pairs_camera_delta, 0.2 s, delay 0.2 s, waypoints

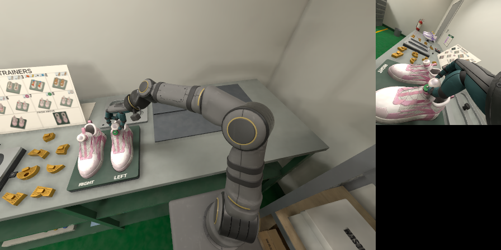R -282 2 540, -33 76 56, -93 -35 -8, 15, tips 14 20 104, 13 58 106, 5 37 56. Base. Head -12 48. Camera 1387, 0 -67 -74

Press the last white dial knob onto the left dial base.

position x=-6 y=+14 z=+6 rotation rx=+0.0 ry=+0.3 rz=-0.2 grip=-15 thumb thumb_x=+0 thumb_y=+3 thumb_z=-1 index index_x=+0 index_y=-4 index_z=-1 middle middle_x=+0 middle_y=+1 middle_z=+0 | base forward=+0 left=-1 turn_left=+0.0
